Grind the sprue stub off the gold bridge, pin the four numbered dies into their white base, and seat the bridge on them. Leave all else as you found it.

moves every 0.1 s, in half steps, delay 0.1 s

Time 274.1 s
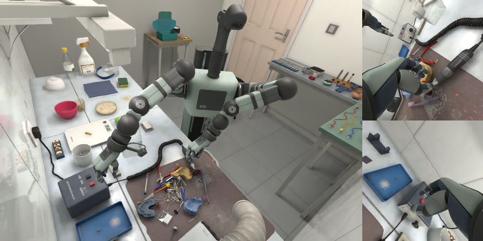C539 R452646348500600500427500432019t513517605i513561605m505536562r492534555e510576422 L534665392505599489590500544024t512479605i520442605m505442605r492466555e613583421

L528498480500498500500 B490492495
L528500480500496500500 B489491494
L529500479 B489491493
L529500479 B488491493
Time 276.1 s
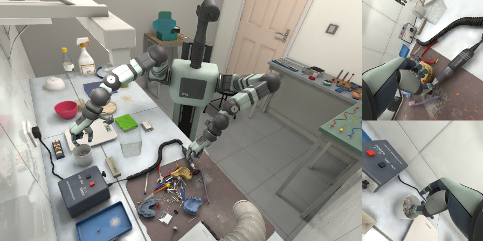C539 R416646387500600500420500440019t513517605i513561605m505536562r492534555e482577454 L534665392505599489590500544024t512479605i520442605m505442605r492466555e608589443

L534498475 B486489493
L534498472500498500500 B487490493
L535500473500496500500 B487489493
L531498476 B487490493
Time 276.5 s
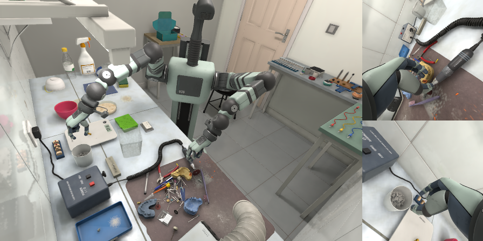C539 R409646395500600500419500441019t513517605i513561605m505536562r492534555e477577461 L534665392505599489590500544024t512479605i520442605m505442605r492466555e605590448

L531498476 B487490493
L530498477498498499500 B487490493
L533500477498496499500 B487490493
L530500477500496500500 B488491494
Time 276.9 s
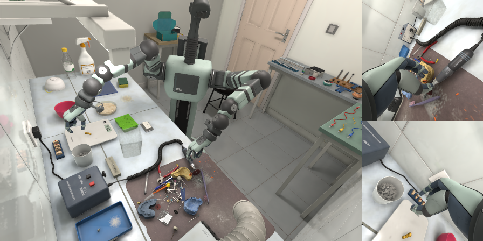C539 R403646403500600500418500443019t513517605i513561605m505536562r492534555e472577468 L534665392506599489590500544024t512479605i520442605m505442605r492466555e602591452

L529498479 B489491494
L526498479500498500500 B489492494
L525498481500498500500 B490492494
L524498483 B490492495
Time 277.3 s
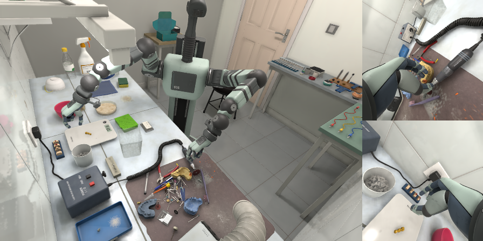C539 R397646411500600500417500445019t513517605i513561605m505536562r492534555e467577474 L534665392506599489590500544024t512479605i520442605m505442605r492466555e598592456

L524498483500498500500 B491492495
L521500483500496500500 B491493495
L520498485 B492494495
L519498486 B492494496
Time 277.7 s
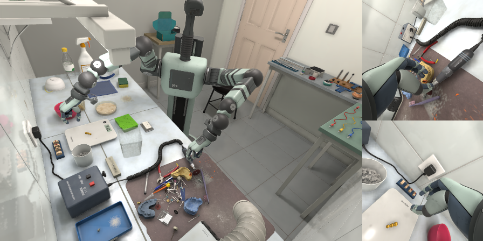C539 R393646417500600500416500446019t513517605i513561605m505536562r492534555e463577479 L534665392505599489590500544024t512479605i520442605m505442605r492466555e595593459

L518498488 B493495497
L515498489500498500500 B494495497
L513498492 B494496497
L513500492 B495496497
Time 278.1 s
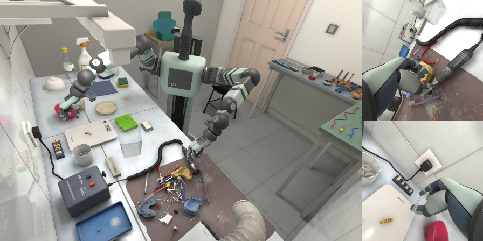C539 R390646421500600500415500447019t513517605i513561605m505536562r492534555e461577483 L535665392505599489590500544024t512479605i520442605m505442605r492466555e593594461

L511500495 B496497498
L508498496500498500500 B497497498
L506498495 B497498498
L505498496 B497498499
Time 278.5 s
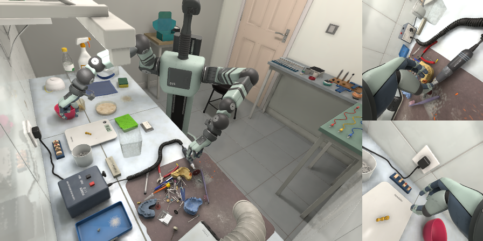C539 R388646424500600500415500447019t513517605i513561605m505536562r492534555e459577485 L534665392505599490590500544024t512479605i520442605m505442605r492466555e592594463

hold
hold
hold
L502500501
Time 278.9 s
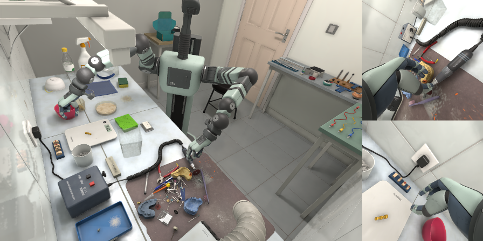C539 R388646425500600500415500447019t513517605i513561605m505536562r492534555e459577486 L535665393505599489590500544024t512479605i520442605m505442605r492466555e591594463

hold
hold
hold
R497512493500498500500 L497494508500508500500
R494530481 L493490514503518499500
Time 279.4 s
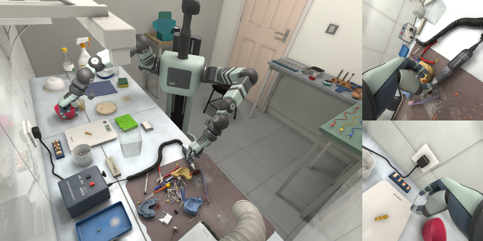C539 R388646425500600500415500447019t513517605i513561605m505536562r492534555e459577486 L535665393505599489590500544024t512479605i520442605m505442605r492466555e591594463

R488552465500496500500 L486486520504530501500
R484568453500492500500 L483484525504540501500
R476574447500492500500 L481480528506544499500
R470570448498494499500 L480478530506546499500
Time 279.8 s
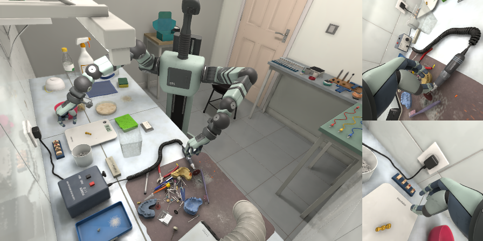C539 R386656418500600500417500445019t513517605i513561605m505536562r492534555e454584481 L532663396503600491597499526024t512479605i520442605m505442605r492466555e590593463

R461556454 L478478531506546499500
R457542463 L480478532504546501500
R464532475 L481478531507546500500
R476524486 L482480529507546500500
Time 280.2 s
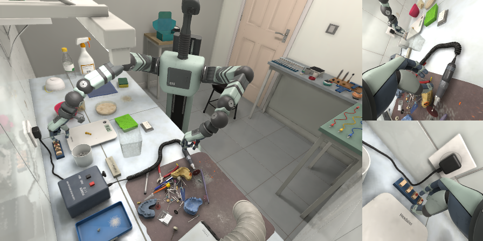C539 R378668408500600500418500442019t513517605i513561605m505536562r492534555e442597476 L528659402501600494600498493024t512479605i520442605m505442605r492466555e584591462

R490512493 L481482531506544499500
L482482529504542501500
L486484524504534501500
R502498504 L493488517504524501500
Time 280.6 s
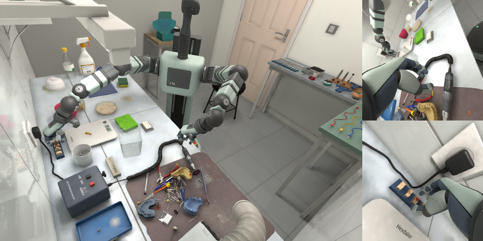C539 R374672405500600500418500442019t513517605i513561605m505536562r492534555e438602475 L524655407500600498594499465024t512479605i520442605m505442605r492466555e577591461

L496494509503512499500
L499498504
hold
hold
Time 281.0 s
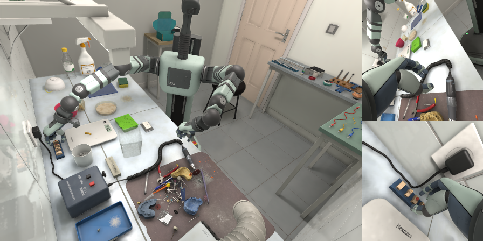C539 R374672405500600500418500442019t513517605i513561605m505536562r492534555e438602475 L522653410500600500587500452024t512479605i520442605m505442605r492466555e573591460

R498504499
R494510498
R496516499
R499514502
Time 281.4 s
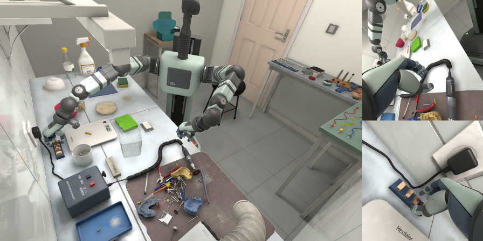C539 R373674405500600500418500442019t513517605i513561605m505536562r492534555e437604475 L522653410500600500588500452024t512479605i520442605m505442605r492466555e573591460

hold
R502500504
hold
hold
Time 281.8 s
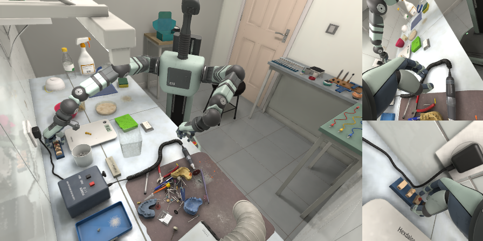C539 R373675405500600500418500442019t513517605i513561605m505536562r492534555e436605475 L522653410500600500588500452024t512479605i520442605m505442605r492466555e573591460

Rt500503500i500498500
Rt500506500i500495500
Ri500495500
Rt500506500i500494500
Rt500505500i500494500
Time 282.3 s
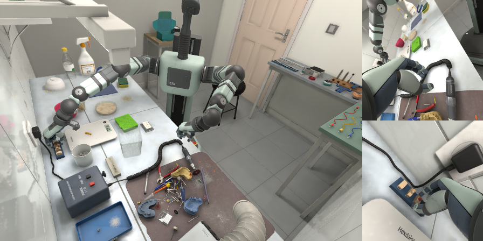C539 R373675405500600500418500442012t513522605i513557606m505536562r492534555e436605475 L522653410500600500588500452024t512479605i520442605m505442605r492466555e573591460

Rt500502500i500496500
Rt500504499i500495499
Rt500508497i501491497m500500498r500500498
Rt501510497i502490497m500500497
Rt501512497i502489497r500500497
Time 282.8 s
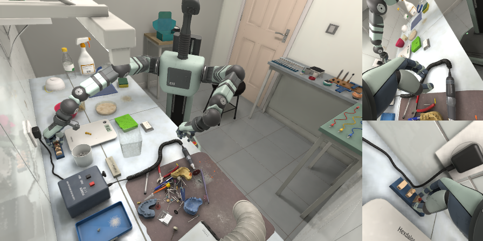C539 R373675405500600500418500442009t513524605i513554606m505536562r492534555e436605475 L522653410500600500588500452024t512479605i520442605m505442605r492466555e573591460

Rm500500497
Ri501489497m500500497r500500498
R502498501r500500498
hold
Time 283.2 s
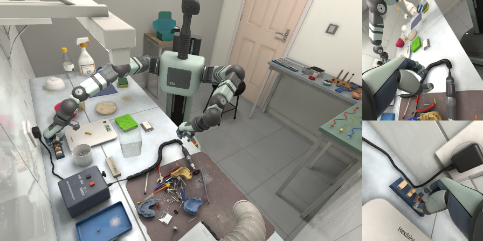C539 R373675405500600500418500442008t513525605i513554606m505537558r492534552e436605475 L522653410500600500588500452024t512479605i520442605m505442605r492466555e573591460

Rm500500497r500500498
R501496503
R501492503r500501498
R502488504m500501498r500501498
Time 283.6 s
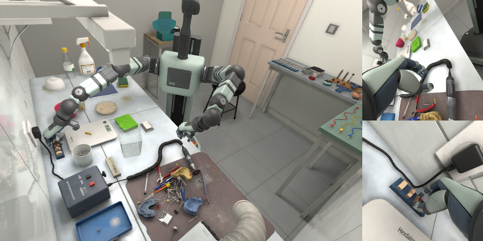C539 R373675405500600500418500442008t513524605i513554606m506537555r492534550e436605475 L522653410500600500588500452024t512479605i520442605m505442605r492466555e573591460

R503486502
R503486502
R502488504r500501499
R504490505
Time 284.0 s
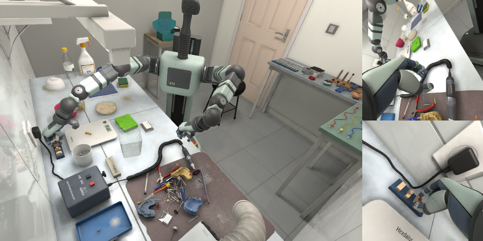C539 R373673405500600500418500442009t513524605i513554606m506538553r492535548e436604475 L522653410500600500588500452024t512479605i520442605m505442605r492466555e573591460

R507490507
R512488511
R515484513
hold
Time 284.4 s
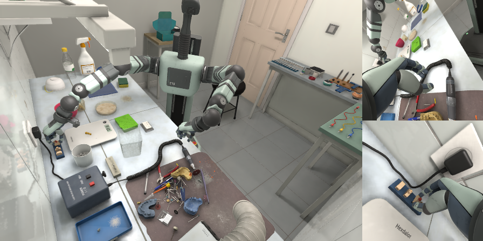C539 R374671406500600500418500443009t513524605i513554606m506538553r492536547e438601476 L522653410500600500588500452024t512479605i520442605m505442605r492466555e573591460

hold
hold
hold
hold
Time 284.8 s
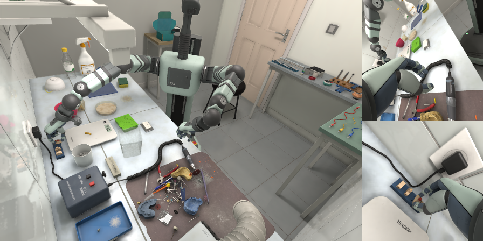C539 R376670406500600500418500442009t513524605i513554606m506538553r492536547e439600476 L522653410500600500588500452024t512479605i520442605m505442605r492466555e573591460

hold
hold
Re488498504
Re479492510
Re474490513
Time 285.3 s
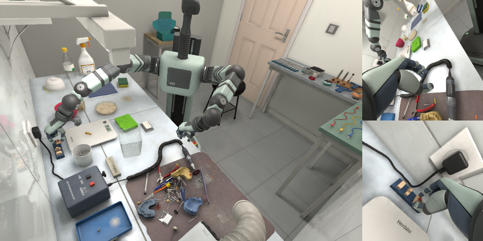C539 R376670406500600500418500442009t513524605i513554606m506538553r492536547e439599476 L522653410500600500588500452024t512479605i520442605m505442605r492466555e573591460

Re475496512
Re473500511
Re473504511
R502496501e472508510
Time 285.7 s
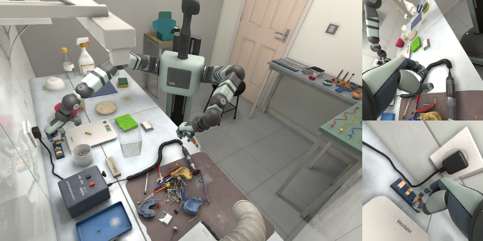C539 R376670406500600500418500442009t513524605i513554606m506538553r492536547e434596479 L522654410500600500588500452024t512479605i520442605m505442605r492466555e573591460

Re473512508
Re474514506
Re475518505
Re475522505
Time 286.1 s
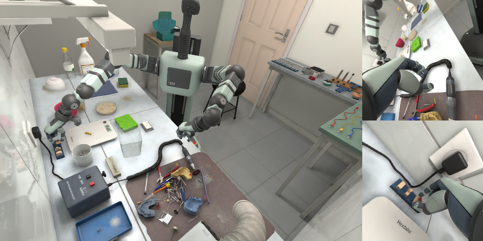C539 R376670406500600500418500442009t513524605i513554606m506538553r492536547e428597482 L522653410500600500588500452024t512479605i520442605m505442605r492466555e573591460

R504496505e479518505
R514484512e490494508
R531472519e501468516
R553462532e506446526
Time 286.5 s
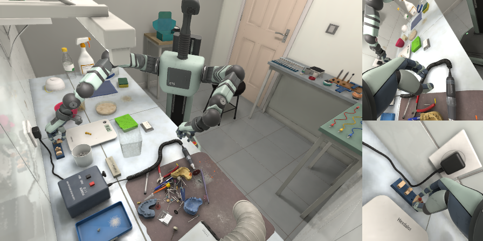C539 R377668407500600500418500442009t513524605i513554606m506538553r492536547e423598484 L522653410500600500588500452024t512479605i520442605m505442605r492466555e573591460

R574462544
R587472553t500511497i502488496
R595486556
R597496557
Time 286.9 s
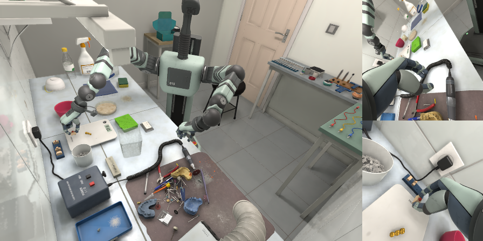C539 R393662416500600499418500442009t513524605i513554606m506538553r492536547e424584492 L522653410500600500588500452024t512479605i520442605m505442605r492466555e573591460

R598498558
R598500558
R598500558
R598500558502502501500
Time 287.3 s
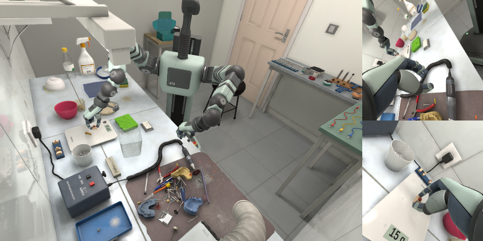C539 R413662428500600499418500442009t512524605i513554605m506538553r492536547e428575498 L522653410500600500588500452024t512479605i520442605m505442605r492466555e573591460

R597500557
R597500557
R598500558
R598498558
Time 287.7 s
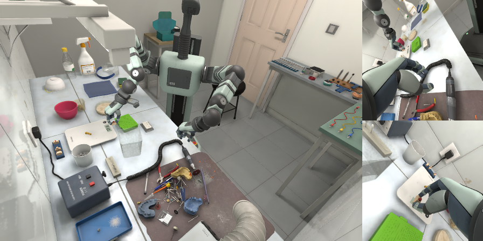C539 R434662439500600500418499443009t512524605i513554605m506538553r492536547e437569499 L522654410500600500588500452024t512479605i520442605m505442605r492466555e573591460

R597500557e553486497
R595502556
R592508554
R582518550
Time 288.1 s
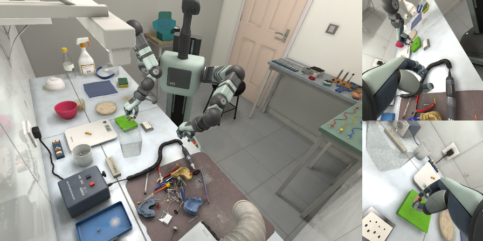C539 R454662450499600500418499443009t512524605i513554605m506538553r492536547e449565500 L523653410500600500588500452024t512479605i520442605m505442605r492466555e573591460

R568526542
R552528531
R534524521
R516514511
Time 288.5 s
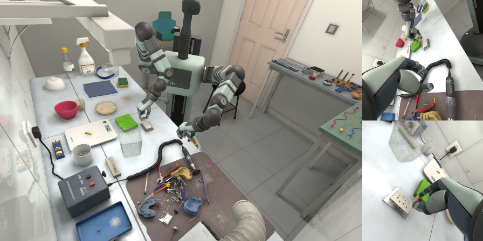C539 R467668458500600500418499443009t512524605i513554605m506538553r492536547e461566498 L523654410500600500588500452024t512479605i520442605m505442605r492466555e573591460

R504504505
hold
hold
hold
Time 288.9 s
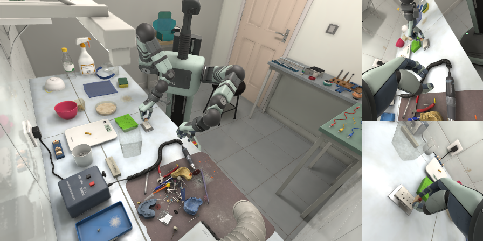C539 R469669459500600500418500443009t512524605i513554605m506538553r492536547e463567497 L523654410500600500588500452024t512479605i520442605m505442605r492466555e573591460

hold
R497500501
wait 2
R499502502
R499508502499504497500
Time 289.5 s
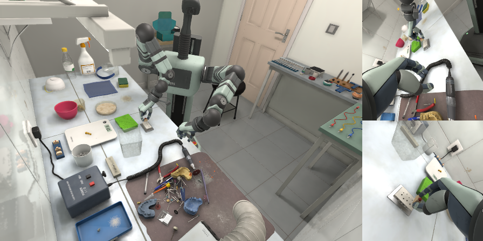C539 R468669458500600500418500443009t512524605i513554605m506538553r492536547e463567496 L523654410500600500588500452024t512479605i520442605m505442605r492466555e573591460

R499514504499506497500
R501512503
R499508502
R499504502498500499500
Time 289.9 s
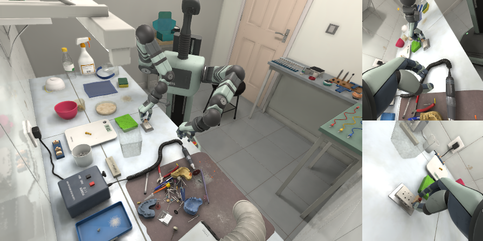C539 R468671458501600500416501445009t512524605i513554605m506538553r492536547e463568495 L523654410500600500588500452024t512479605i520442605m505442605r492466555e573591460

R498504503
R499506504
R501508503
hold
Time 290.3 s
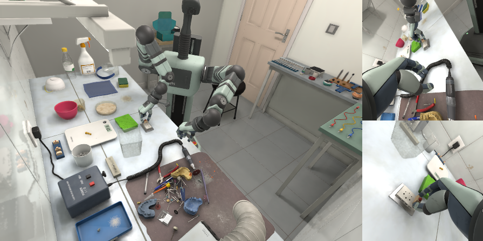C539 R468672458501600499416501445009t512524605i513554605m506538553r492536547e463569494 L523653410500600500588500452024t512479605i520442605m505442605r492466555e573591460

hold
hold
R501506503499500502500t503516495i503484495
R501510503497500505500t503518494i503482494
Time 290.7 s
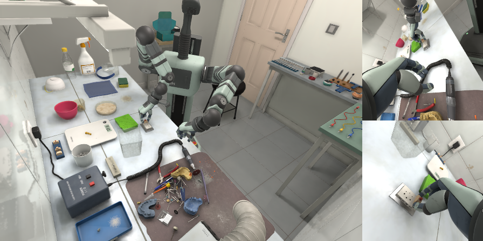C539 R468672458501600499416501445009t512525604i513554605m506538553r492536547e464569494 L523654410500600500588500452024t512479605i520442605m505442605r492466555e573591460

R501512503495500507500
R502512504497500505500
R501512503497500505500
R499514504
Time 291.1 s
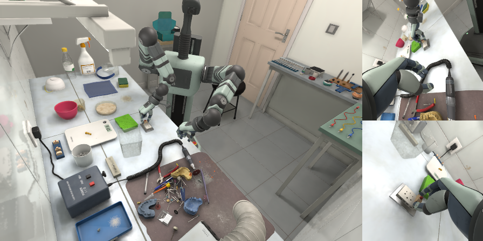C539 R468673458498600496416496446008t512526604i513555606m506538553r492536547e467570493 L523653410500600500588500452024t512479605i520442605m505442605r492466555e573591460

hold
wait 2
R499506502
R499504502
R498500503
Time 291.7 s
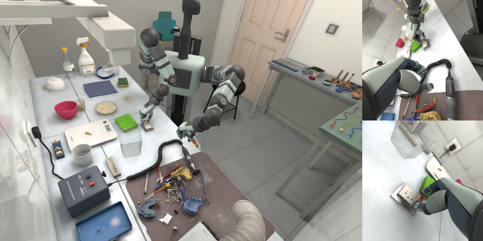C539 R468674458496600495416494446008t512526604i513555606m506538553r492536547e469571493 L523654410500600500588500452024t512479605i520442605m505442605r492466555e573591460

hold
R499498502499500502500
hold
R499500502
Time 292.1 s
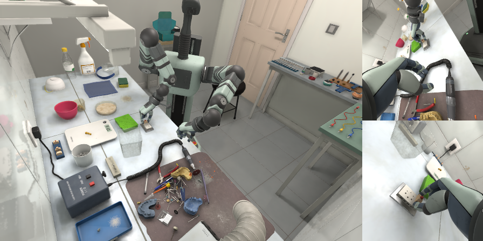C539 R468674458496600495416494446008t513526604i513555606m506538553r492536547e469570493 L523654410500600500588500452024t512479605i520442605m505442605r492466555e573591460

R499500502500500500500
hold
R499500504495500504500
R501500506489500505500
R501500506485500507500
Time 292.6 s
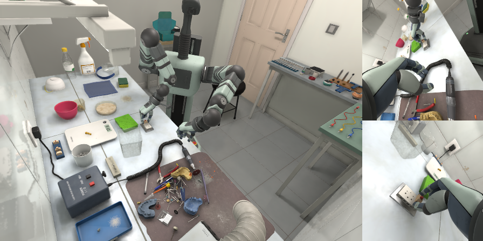C539 R468674458495600494416492446008t513525604i513554606m506538553r492536547e470571493 L523653410500600500588500452024t512479605i520442605m505442605r492466555e573591460

R501500506487500505500
R501500506491500503500
R501502503
R499504502
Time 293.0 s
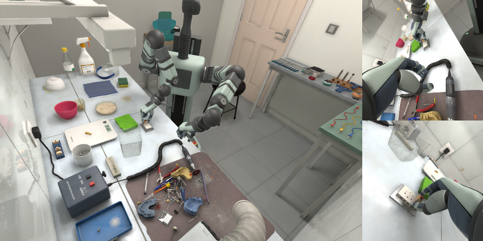C539 R469674459491599486417485447008t513526604i513555606m506538553r492536547e476572493 L523653410500600500588500452024t512479605i520442605m505442605r492466555e573591460

hold
hold
Rt503516495i503481493
R500504500
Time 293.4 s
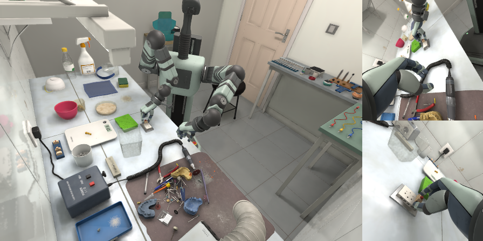C539 R469674459491598485417484447008t513526604i513555606m506538553r492536547e476572493 L523653410500600500588500452024t512479605i520442605m505442605r492466555e573591460

hold
hold
hold
R497504501
hold
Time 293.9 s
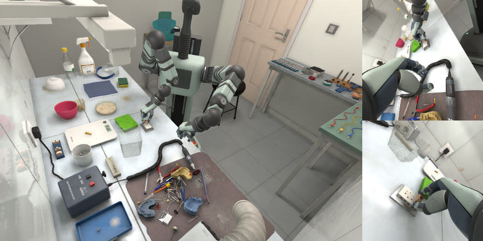C539 R469674459491598485417484447008t513525604i515554606m506538553r492536547e476572493 L523653410500600500588500452024t512479605i520442605m505442605r492466555e573591460

R496504502
R498504503
hold
R498504503
hold
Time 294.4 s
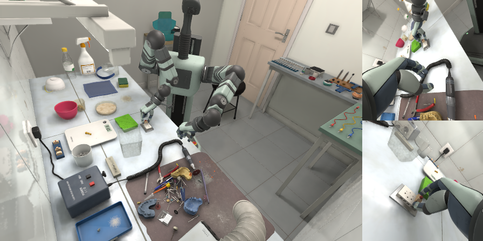C539 R468674459491598485417484447008t514525604i515554606m506538553r492536547e476572493 L523654410500600500588500452024t512479605i520442605m505442605r492466555e573591460

hold
Rt501509498i500490497
R499502502t499500500i500499500
Rt500499500i500501500
